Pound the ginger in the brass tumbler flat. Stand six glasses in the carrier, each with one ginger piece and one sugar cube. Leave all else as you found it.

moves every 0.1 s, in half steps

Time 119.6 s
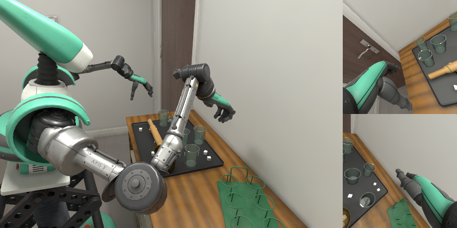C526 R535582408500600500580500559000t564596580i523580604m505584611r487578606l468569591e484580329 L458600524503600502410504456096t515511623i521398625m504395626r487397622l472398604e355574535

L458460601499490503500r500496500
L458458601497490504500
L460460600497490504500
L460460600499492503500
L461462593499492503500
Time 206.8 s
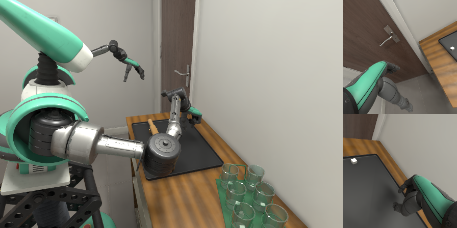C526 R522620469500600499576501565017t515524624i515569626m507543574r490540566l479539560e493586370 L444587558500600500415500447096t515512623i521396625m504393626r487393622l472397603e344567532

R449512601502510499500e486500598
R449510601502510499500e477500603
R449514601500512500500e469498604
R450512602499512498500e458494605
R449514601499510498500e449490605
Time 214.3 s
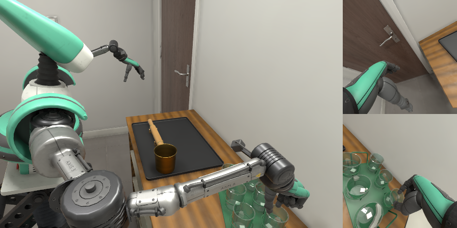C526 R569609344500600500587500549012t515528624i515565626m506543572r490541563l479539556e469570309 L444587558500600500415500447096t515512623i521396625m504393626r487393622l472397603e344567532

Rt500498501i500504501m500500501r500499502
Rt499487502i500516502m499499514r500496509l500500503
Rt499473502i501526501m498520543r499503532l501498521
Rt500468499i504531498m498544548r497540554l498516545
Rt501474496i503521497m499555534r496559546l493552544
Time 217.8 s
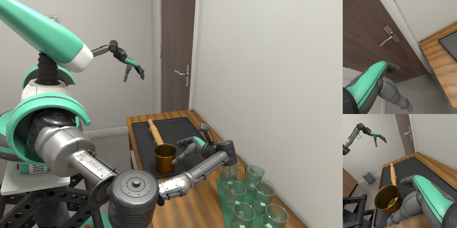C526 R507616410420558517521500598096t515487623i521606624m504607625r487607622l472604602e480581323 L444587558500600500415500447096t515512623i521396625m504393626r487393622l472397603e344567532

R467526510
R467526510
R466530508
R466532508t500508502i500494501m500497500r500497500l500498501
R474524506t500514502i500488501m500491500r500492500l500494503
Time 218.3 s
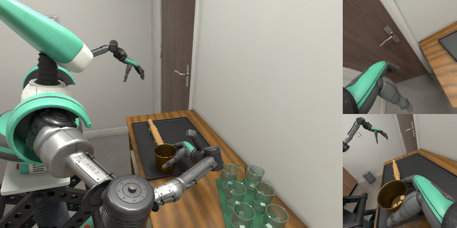C526 R498623413420558517521500598096t515489623i521604625m504606625r488606622l472604603e477583320 L444587558500600500415500447096t515512623i521396625m504393626r487393622l472397603e344567532

R482514504t500516501i500486501m500488500r500488500l500492504
R490506503t500504500i500488500m500488500r500489500
R496502500501500502500t500495500i500501500m500488500r500488500l501495502
Rt500508501i500497501m499500500r500495500l501494502
Rt500527500i500491501m499500500r500498500
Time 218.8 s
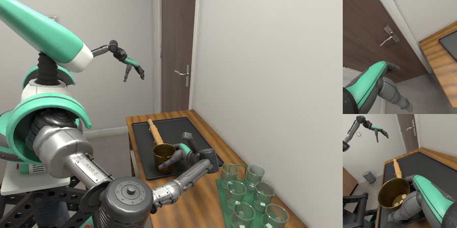C526 R495625413420557518521500598081t516496625i521593626m504592625r488589622l473593607e477583319 L444587558500600500415500447096t515512623i521396625m504393626r487393622l472397603e344567532

Rt501542496i500481500m500496500
Rt501541495i499478500m501491500r500494500
Rt501538495i499476499m501489499
hold
R500498500i500477500
R500486500m500491500r501493500
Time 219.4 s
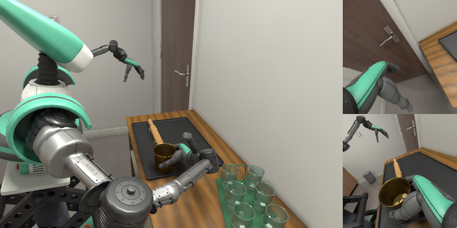C526 R495625413420557518521500598076t515502625i521593625m504593625r487590622l473591608e477583319 L444587558500600500415500447096t515512623i521396625m504393626r487393622l472397603e344567532

R502472499498500496500
R508454498490500485500
R516442497481500474500
R529436495478500468500
R537442498477500467500
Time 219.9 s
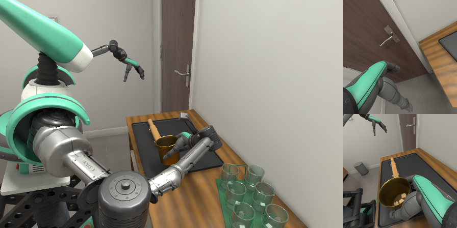C526 R500613412432573509522509597076t515502625i521593625m504593625r488590622l473591608e477578318 L444587558500600500415500447096t515512623i521396625m504393626r487393622l472397603e344567532

R546458498477500467500e518474518
R551472500477500467500
R558482501477500467500
R561488501477500467500
R563490502477500467500
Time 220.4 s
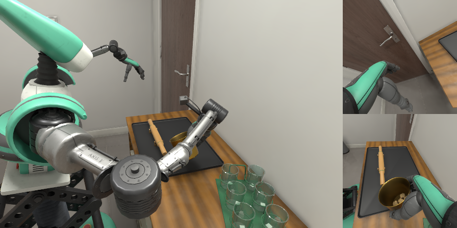C526 R516608411457590491527522594076t515502625i521593625m504593625r488590622l473591608e482573325 L444587558500600500415500447096t515512623i521396625m504393626r487393622l472397603e344567532

R564494504474500466500
R565496506474500466500
R565498506477500467500
R563500507477498467500e518484536
R560504509476498465500e518480536
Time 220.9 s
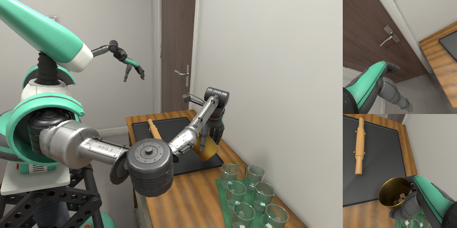C526 R532609412482595473535532588076t515503625i521593625m504593625r488590622l473591608e488570335 L444587558500600500415500447096t515512623i521396625m504393626r487393622l472397603e344567532

R556508510476498465500e514488533
R552516510476500465500e511496532
R546526511476500465500e510500529
R537538511477498467500e509504527
R528544511477498467500
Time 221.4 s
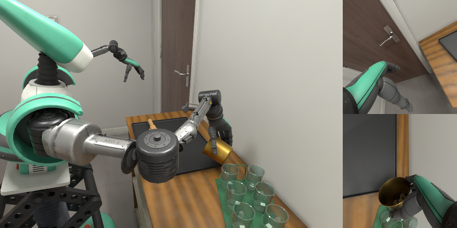C526 R547615414512586451546539580076t516503625i521594625m504593625r488590622l473591608e492569344 L444587558500600500415500447096t515512623i521396625m504393626r487393622l472397603e344567532

R520542513476498465500
R506536513476498465500
R495526513478498468500
R493514508483500475500
R494504505489500481500
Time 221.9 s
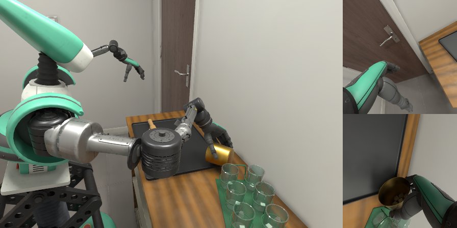C526 R550622416534569436557539573076t516503625i521594625m504593625r488590622l473591608e493571350 L444587558500600500415500447096t515512623i521396625m504393626r487393622l472397603e344567532

R496498502491500486500
R496496502492498488500
R496496502490498489500
R496496502490500489500
R496496502492500488500
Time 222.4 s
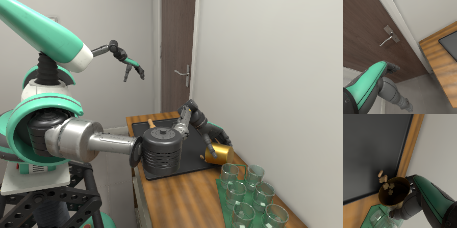C526 R549621416541560431561538570076t516503625i521594625m504593625r488590622l473591608e494571352 L444587558500600500415500447096t515512623i521396625m504393626r487393622l472397603e344567532

R498496501491500486500
R498496501491500486500
R496496502492500488500
R496496502492500488500
R496496502492500488500e503494514
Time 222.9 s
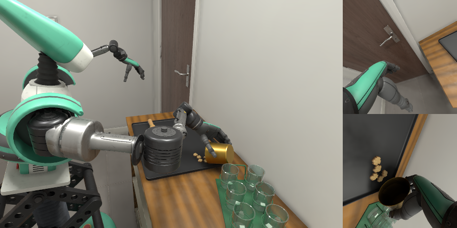C526 R549620416547550427565536567076t516503625i521594625m504593625r488590622l473591608e494572354 L444587558500600500415500447096t515512623i521396625m504393626r487393622l472397603e344567532

R496496502489500487500
R496496502489500487500
R496498502492500488500
R497498499492500488500
R496498502492500488500
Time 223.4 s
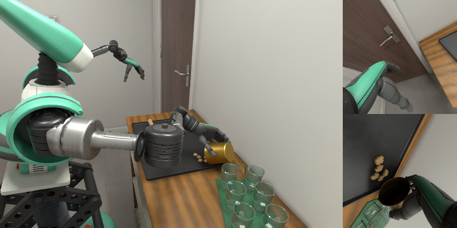C526 R549620416552539424568534564076t516503625i521594625m504593625r488590622l473591608e494571357 L444587558500600500415500447096t515512623i521396625m504393626r487393622l472397603e344567532

R496498502492500488500
hold
hold
hold
R504486494508500512500
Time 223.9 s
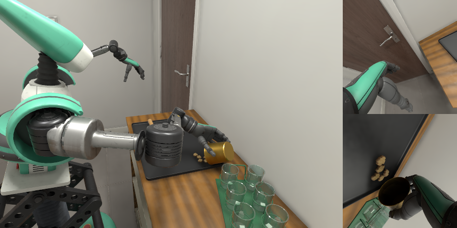C526 R549620417553535423570534563076t516503625i521594625m504593625r488589622l473591608e494572359 L444587558500600500415500447096t515512623i521396625m504393626r487393622l472397603e344567532

R508474489517500525500
R505468487522500532500
R498472487522500532500t499537495i499476500
R492474488524500531500
R488474488524500531500
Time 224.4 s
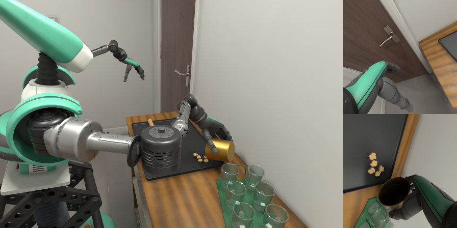C526 R548614414540563433559538571076t516503625i521593625m504593625r488589622l473591608e493569350 L444587558500600500415500447096t515512623i521396625m504393626r487393622l472397603e344567532

R481478489522500532500e491488464
R475484490522502532500e492490470
R471490492522502532500e490496471
R469490491522500532500
R464490491522500532500
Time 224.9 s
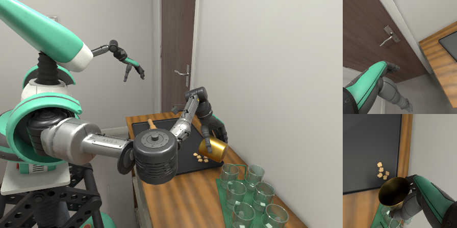C526 R540612412519583448548539579076t516502625i521593625m504593625r488589622l473591608e491567341 L444587558500600500415500447096t515512623i521396625m504393626r487393622l472397603e344567532

R458488492522500532500
R457484494522502532500
R455486495522502532500
R453488494522500532500
R451490495522500532500
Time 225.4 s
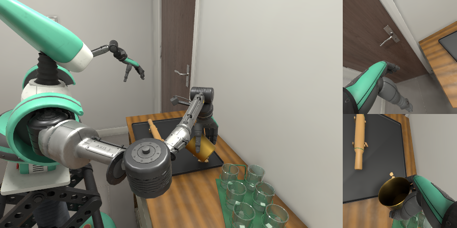C526 R528609411493594466538534586076t515502625i521593625m504593625r488589622l473591608e487569333 L444587558500600500415500447096t515512623i521396625m504393626r487393622l472397603e344567532

R451492495522500532500
R452494497522500532500
R450496498523500533500
R451498500523500533500
R453500499520502532500
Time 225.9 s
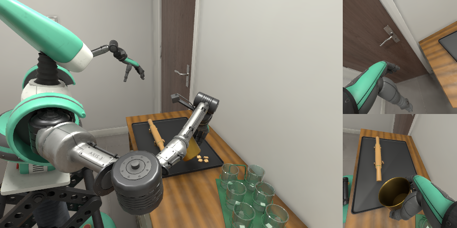C526 R514608411465593486529525592076t515502625i521593625m504593625r488590622l473591608e483571325 L444587558500600500415500447096t515512623i521396625m504393626r487393622l472397603e344567532

R453500500520502532500
R454502502522500532500
R456508501522500532500
R461520501522500532500
R463530502523500533500e485514483
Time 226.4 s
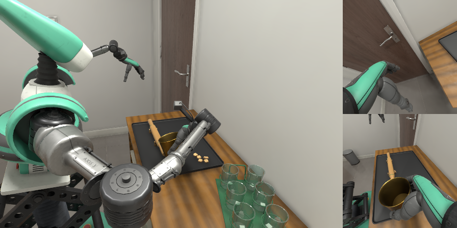C526 R503610413443582502524515596076t514502625i521593625m504593625r488590622l473591608e479575320 L444587558500600500415500447096t515512623i521396625m504393626r487393622l472397603e344567532

R469538504523500533500e490512489
R473540504522500532500
R478542504522500532500
R484542503521500530500
R490536503513500518500
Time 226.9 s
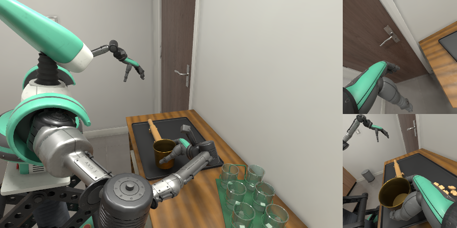C526 R495622414421558517521500598076t514502624i521593625m504593625r488590622l473591608e477580319 L444587558500600500415500447096t515512623i521396625m504393626r487393622l472397603e344567532

R496530502t502529498i499483500m501493499r500495500l500499501
R498518501t501510501i500494501m500498500r500498500l500500501
R498510501500500500500t500499500i500501500m500501500r500501500
Rt500499500i500501500m500502500r500502500l500501499
R499502498t500499500i500502500m500502500r500502500l500504499
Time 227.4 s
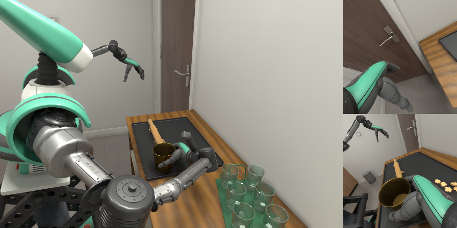C526 R495625415420558518521500598081t514499624i521595625m504594625r487591622l473589609e477582320 L444587558500600500415500447096t515512623i521396625m504393626r487393622l472397603e344567532

Rt499499500i500502500m500503500r500503500l500505498
Rt500495500i500505500m500505500r500507500l500508497
Rt500490499i500507500m500510500r500513500l500510495
R500500500t501491499m500509500r500510500l499511495
Ri500504499m500507500r500507500
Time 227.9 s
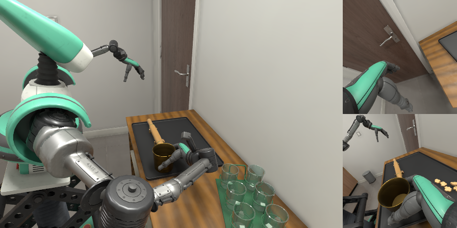C526 R495626414420558517521500598096t514489623i521604625m504604626r487604622l472604603e477582320 L444587558500600500415500447096t515512623i521396625m504393626r487393622l472397603e344567532

R504492500i500503499m500504499
R512482497m500503499l500501500
R526452494m500501500
R536424491i501500500m500499500
R527402496i500499500
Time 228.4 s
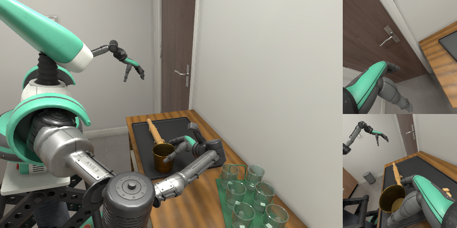C526 R501614413420558518521500598096t515488623i521606624m504607625r487606622l472605602e478581320 L444587558500600500415500447096t515512623i521396625m504393626r487393622l472397603e344567532

R511400499m500499500
R500432500
R497472499
hold
hold
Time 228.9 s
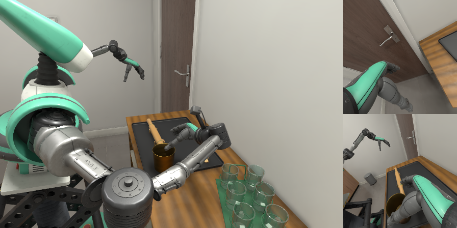C526 R501602413420558517521500598096t515488623i521606624m504606625r487606622l472605602e479578320 L444587558500600500415500447096t515512623i521396625m504393626r487393622l472397603e344567532

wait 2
Rm500499500
Ri498500500m500487501r500494501l500499501
Ri496500500m500457488r500466497l501485506
R500500500i495500500m501443464r502439473l505452501
Rm502459456r503447452l507438475
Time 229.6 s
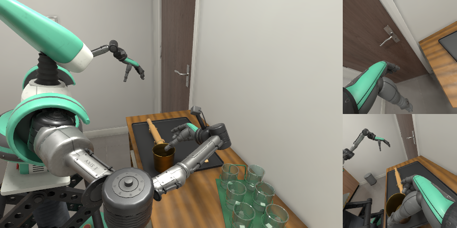C526 R501602413420558517521500598081t515488623i517606624m505561610r487566616l474582609e479578320 L444587558500600500415500447096t515512623i521396625m504393626r487393622l472397603e344567532

Rm502483468r502474452l505457455
Rm501496487r501495472
Rm500498493l500500481
Rr500500498
R506502504497504495500t500504501i500495501m500500497r500500499l501500496
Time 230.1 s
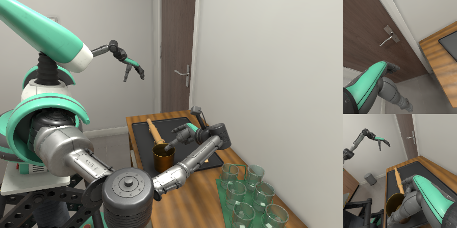C526 R501602413420558517521500598072t515488623i515606624m506543576r490540567l478539561e479578320 L444587558500600500415500447096t515512623i521396625m504393626r487393622l472397603e344567532

R520508513491510482500t500510501i499490501
R529514519487514473500t500511501i500488501e507484505
R532516524485514469500t500511499i500487495
R534516524485516469500t500510494i500487488
R534516524484516468500t500511487i501487483
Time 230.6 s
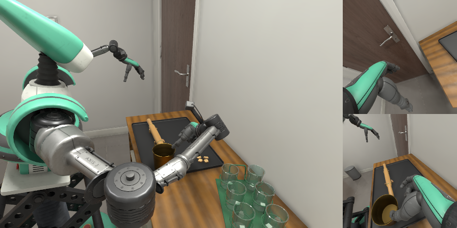C526 R509607418436575518533505594045t515505623i515585619m506544575r490540566l479539560e480575321 L444587558500600500415500447096t515512623i521396625m504393626r487393622l472397603e344567532

R531516523484516468500t501511484i501490488
R531516523486516467500t501510488i501490495
R531518523487514469500t501512494i501492499
R532518524485514469500
R532520524484516468500t500503499i501495499m500500499r500500499l500500499
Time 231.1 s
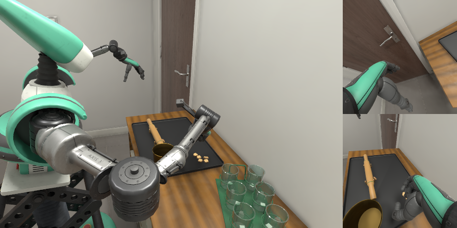C526 R517611423460590514545506589021t517521607i517570608m506544575r490540566l479539560e482574324 L444587558500600500415500447096t515512623i521396625m504393626r487393622l472397603e344567532

R534524524484516468500t500497500i500499500r500501500l500501500
R532526524486516467500t501500500l500500501
R532534524487516469500t500501500i500499500l500500501
R529546524488514470500t500508498i501493497m500500498r500500498l500500498
R526568521487512473500t500501500i500501500m500500501r500499500l500500499e513510527
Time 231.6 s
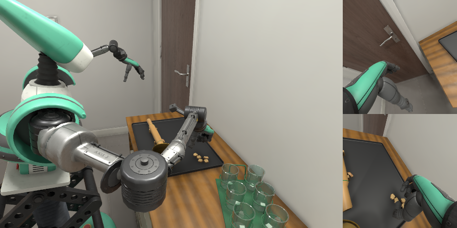C526 R528621430491599504560502580015t517525606i518566607m506543573r490541566l478539560e486574330 L444587558500600500415500447096t515512623i521396625m504393626r487393622l472397603e344567532

R519566515490508480500t500500501m500500501
R510538506495504489500r500500501
hold
hold
hold
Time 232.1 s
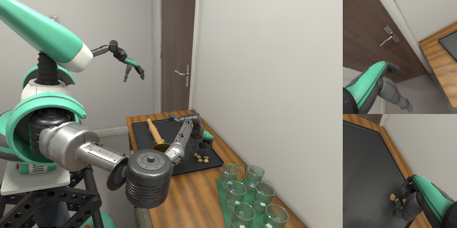C526 R531630432500600500563500578017t517525607i517569607m506543574r490540566l478539559e487576333 L444587558500600500415500447096t515512623i521396625m504393626r487393622l472397603e344567532

R496508502500512500500
R495518504500524500500
R496524506500528500500
R496524506502528499500
R495528504500518500500
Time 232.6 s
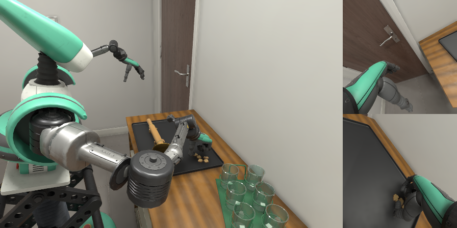C526 R530634433500600500576500565017t517525607i517569607m506543574r490540566l478539559e488578335 L444587558500600500415500447096t515512623i521396625m504393626r487393622l472397603e344567532

R498528501t500503499i500498500
R499522498t501505499i501495500
R500510500t501505500
Ri500496501
Ri500496501
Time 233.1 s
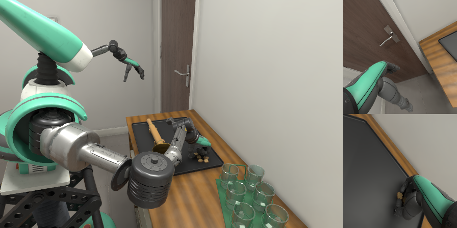C526 R530638433500600500578500562009t517530606i518564607m506543574r490540566l478539559e488580336 L443587558500600500415500447096t515512623i521396625m504393626r487393622l472397603e344567532

Rt500502500i500496501
Rt500499500i500499500
Rt500501499i500498499m500500497r500500498l501500498
Rt500502499r500500497
R499500494t500504499i500496499m500500497r500500497l501500497
R507474479500500500500m500500497r500500497
R518442460500502500500m500500497r500500497l500500498
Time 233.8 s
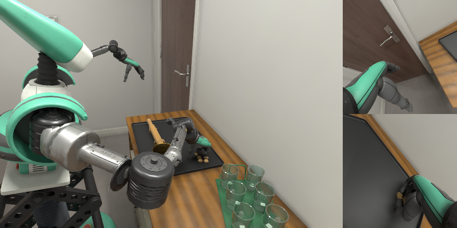C526 R530637432500600500578500562008t517530606i518562607m506544570r490540562l479539556e487579335 L444587558500600500415500447096t515512623i521396625m504393626r487393622l472397603e344567532

R529430441500504500500t501504499i501495499m500500497r500500497l500500498
R535440430500506500500e478470455
R538452423500506500500m500500497r500501497l501501498
R539456421498506501500
R541458420498506501500
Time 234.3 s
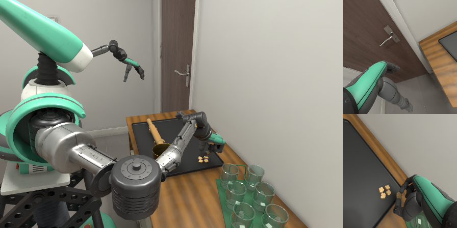C526 R539622414500600500581500559008t518530607i518562608m506544565r490541558l479540553e481573323 L444587558500600500415500447096t515512623i521396625m504393626r487393622l472397603e344567532

R541458420500506500500t500504498m500501498r499501499l500501499
R542462417500506500500
R540466418500506500500
R539484421r500501499l500500499
R536504431500504500500t500503498i501497498
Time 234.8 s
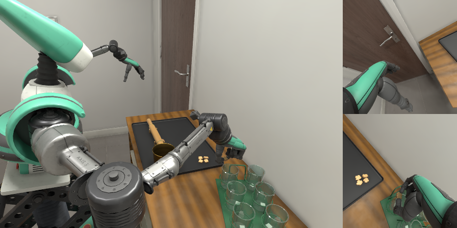C526 R550613392500600500584500555008t518531607i518562608m506545564r490541557l478541552e475570315 L444587558500600500415500447096t515512623i521396625m504393626r487393622l472397603e344567532

R522520458t500501500i500499500l501500500
R506524486t500499500i500501500r500499501l500500501
R499518498t500498500
R498510501t500497500i500501499
R500502500t500497500i500502500
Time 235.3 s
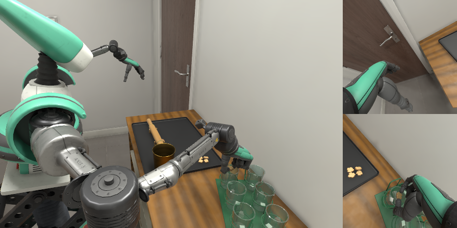C526 R553617387500600500584500554011t518529607i518564608m506545564r490541558l478541552e473571313 L444587558500600500415500447096t515512623i521396625m504393626r487393622l472397603e344567532

Rt500497500i500504500
Ri499503500m500500501
R500500500i499502500m500500502r500500501l501500501
hold
Rt499500500
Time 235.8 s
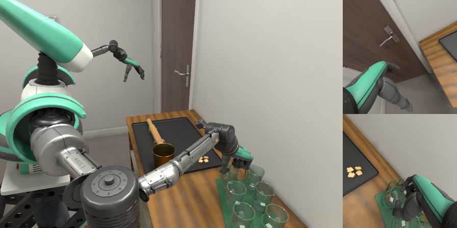C526 R553617387500600500584500554015t518526607i517567608m506545565r490541559l478541553e473571313 L444587558500600500415500447096t515512623i521396625m504393626r487393622l472397603e344567532

hold
R500502500
hold
hold
R489488523t500498500i500502500m500499504r500500502l500499502
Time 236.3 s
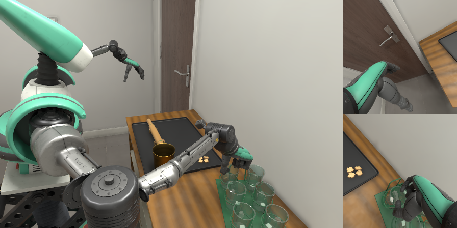C526 R553617387500600500584500554015t517526606i517567608m506545565r490541559l479541553e473571313 L444587558500600500415500447096t515512623i521396625m504393626r487393622l472397603e344567532

R477480549500498500500m500499505r500498503l500498503
R469496569m500500506r500498503l500499502e522496523
R466520577500496500500m500500505r500499503l500500502
R465534579t500501500
R464536577500496500500r500500502l500500502
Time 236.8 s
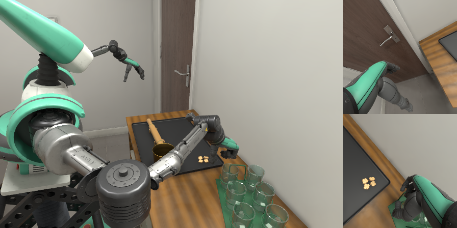C526 R546618402500600500583500555018t517524606i517569608m506544573r490539563l478540557e479571319 L444587558500600500415500447096t515512623i521396625m504393626r487393622l472397603e344568532

R463538578500496500500
R463536578r500501501l500500502
R463536578500496500500r500501501l501500501
R466534572r500501501
R480522545l501499501
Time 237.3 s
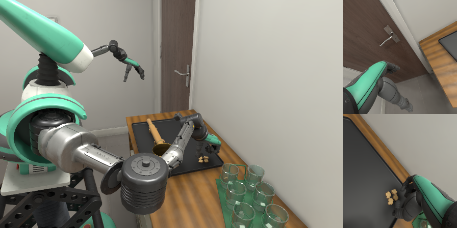C526 R536629424500600499581501558016t517525606i517569608m506544574r490540565l479540559e486576330 L444587558500600500415500447096t515512623i521396625m504393626r487393622l472397603e344568532

Rr500500501e504496509
hold
hold
R491486495498500505500
R483476493494500510500
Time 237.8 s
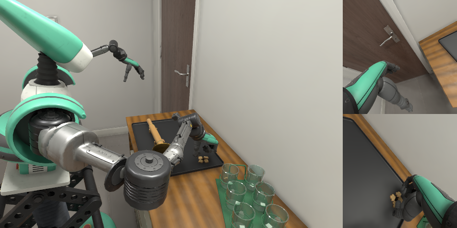C526 R535630426500600500581501558016t517525606i517569608m506544574r490540566l479539560e486575332 L444587558500600500415500447096t515512623i521396625m504393626r487393622l472397603e344567532

R477492489489498514500
R474516488488498517500
R482518491492500511500
R494508496495500504500
hold
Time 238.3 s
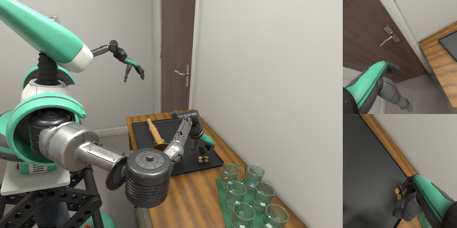C526 R530630424489599492580514558016t517525606i517569608m506544574r490540566l479539560e487575333 L444587558500600500415500447096t515512623i521396625m504393626r487393622l472397603e344567532

R500498500
hold
hold
R500514500
R499528498
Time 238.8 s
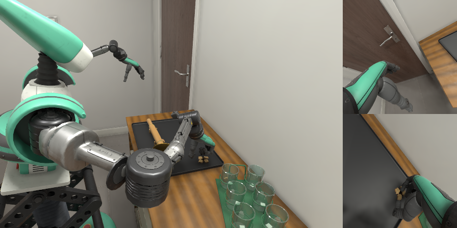C526 R530632424489599491580514558016t517525606i517569608m506544574r490540566l479539560e487575333 L444587558500600500415500447096t515512623i521396625m504393626r487393622l472397603e344567532

R499530498
R500524500
R500514500
hold
hold
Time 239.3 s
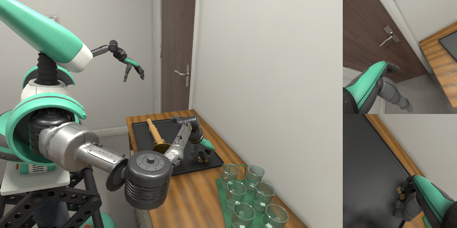C526 R530635424489599492580513558016t517525606i517569607m506544574r490540566l479539560e487577333 L443587558500600500415500447096t515512623i521396625m504393626r487393622l472397603e344567532

hold
R496504500
R491504504
R488504508
R486502509i499501502
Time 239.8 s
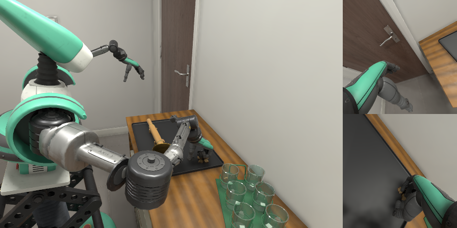C526 R528635425489599492580513558016t517525606i517568607m506544574r490540566l479539560e487577333 L444587558500600500415500447096t515512623i521396625m504393626r487393622l472397603e344567532

R489502505
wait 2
Ri500502501
hold
R510492502505500496500
R527472509514500482500i499502501
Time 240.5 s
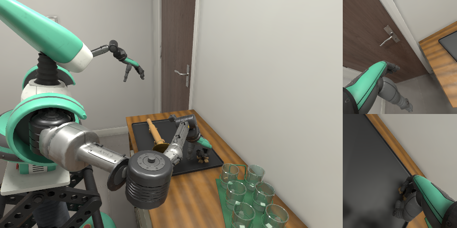C526 R528635426490599493580512558017t517525606i517570609m506544574r490540566l479539560e487577333 L444587558500600500415500447096t515512623i521396625m504393626r487393622l472397603e344567532

R532466511515500480500i499500500
R517478507508500489500i500499499
hold
hold
hold
